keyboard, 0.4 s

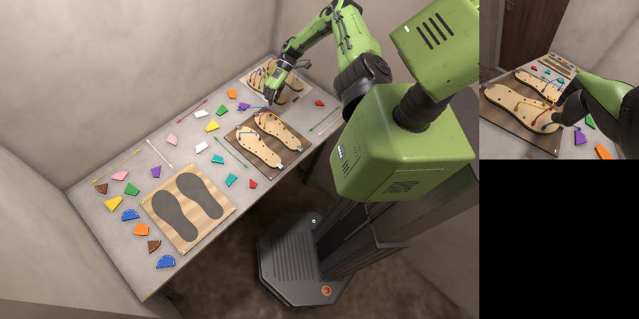R 152 981 840, -5 97 -24, -69 -21 -69, 7, tips 15 31 124, 15 63 126, 6 44 75, -10 40 66. Base. Camera 1105, 1 87 49, 100 -1 0

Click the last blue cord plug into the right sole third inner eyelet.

> r4 k1 x1
